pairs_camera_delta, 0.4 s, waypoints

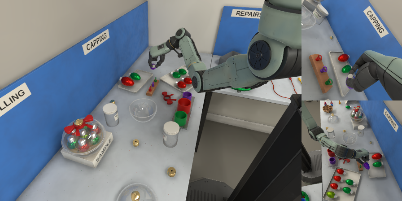R 22 -230 1167, -17 54 82, -98 -5 -18, 5, tips 19 40 148, 21 73 149, 8 54 76, -14 51 68. Base. Camera 713, -1 -77 -64

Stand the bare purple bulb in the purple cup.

position x=+17 y=+6 z=-15 rotation rx=-5.0 ry=+1.7 rz=+2.0 grip=-5 thumb thumb_x=+1 thumb_y=+8 thumb_z=-2 index index_x=+1 index_y=-8 index_z=-2 middle middle_x=+0 middle_y=+0 middle_z=+0 ring ring_x=+0 ring_y=-1 ring_z=+0 | base forward=+0 left=+0 turn_left=+0.0
